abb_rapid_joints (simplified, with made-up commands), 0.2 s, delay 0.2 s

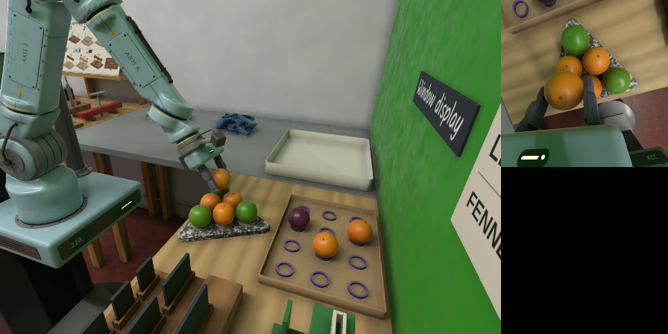R joints -12 19 7 131 -100 20 -72, 512 92 100, 56 -10 -82, -10 -99 5, 51. Torso joints 474. Base. Camera 773 -408 426, -29 85 -45, 94 33 2
MoveAbsJ [-12.0,18.6,6.8,131.3,-99.8,20.2,-72.4], v10, fine, tool0;
g_MoveTo 51.5;
Set_torso [474.1];
Set_base [0.0,0.0,0.0];

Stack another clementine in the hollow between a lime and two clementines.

MoveAbsJ [-11.4,20.6,7.6,132.1,-108.9,21.3,-63.6], v40, fine, tool0;
g_MoveTo 51.1;
Set_base [0.1,0.0,0.0];
